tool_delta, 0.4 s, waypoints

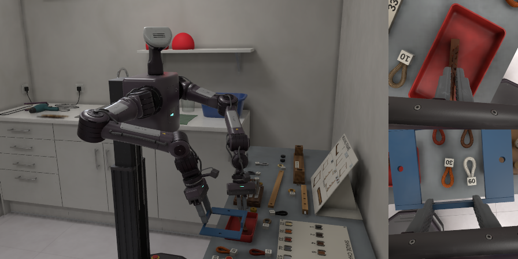R 32 620 1163, 33 94 -9, -26 0 -96, 59. L 182 702 1334, 3 94 -34, -100 0 -9, 7. Base. Camera 768, -1 25 97, 100 2 0

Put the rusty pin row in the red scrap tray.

R500500499500501500490 L496500510500500500523 B500500500
